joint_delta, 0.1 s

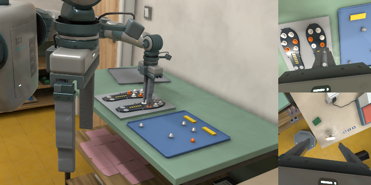R joints 4 125 3 123 -56 78 -152, 394 -455 321, 0 0 -100, 0 -100 0, 128. L joints 71 68 -77 115 -98 89 -99, 510 408 61, 0 0 -100, 57 -82 0, 15. Torso joints 721. Base. Camera 503 -920 595, -2 93 -36, 100 5 7

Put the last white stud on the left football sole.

R499500500500499499501500 L488558494481503471428485 B500500500
